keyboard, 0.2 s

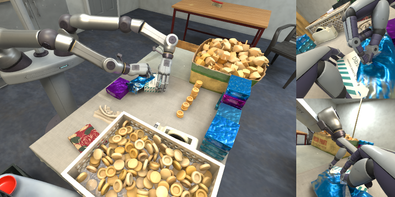R 24 584 793, 45 79 41, 89 -43 -15, 0, tips 17 46 136, 23 57 136, 6 33 80, -11 27 70. L 90 628 780, -17 99 -3, 6 4 100, 106, tips 17 19 131, 29 -124 132, 5 -121 134, -18 -118 133. Camera 657, 3 70 71, 100 -4 0

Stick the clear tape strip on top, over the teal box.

R> d7 f4 w6 i1 l1 thumb 0 2 -1 index 0 -2 -1 L> middle 0 0 1
